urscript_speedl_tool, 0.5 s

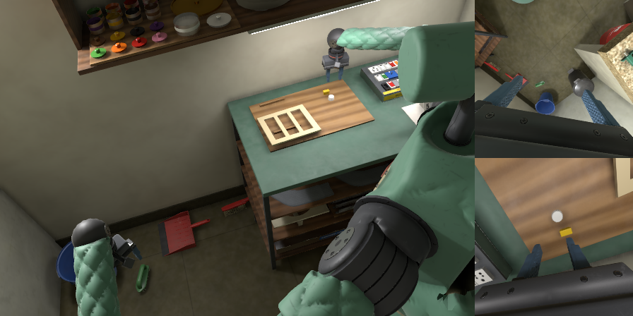R 314 1151 1421, 0 100 0, -99 0 -11, 46. L -456 982 441, 0 100 0, -65 0 -76, 110. Base. Camera 2076, -9 76 64, 99 12 0

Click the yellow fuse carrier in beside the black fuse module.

speedl(in_tool([-0.007, 0.054, 0.030, 0.01, 0.00, -0.19]), a=5) # right
rq_move(149) # right
speedl(in_tool([0.001, 0.000, -0.001, 0.00, 0.00, 0.00]), a=5) # left
rq_move(0) # left
set_base([0.000, 0.000, 0.000])
